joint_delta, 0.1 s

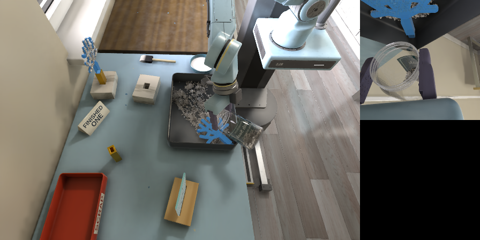R joints 81 64 70 90 -62 61 -73, 535 -349 100, 35 23 -91, -74 67 -11, 61. Torso joints 486. Base. Camera 865 -497 614, -51 0 -86, -2 100 1

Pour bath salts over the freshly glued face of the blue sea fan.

R526529520514524456529491 B500500500
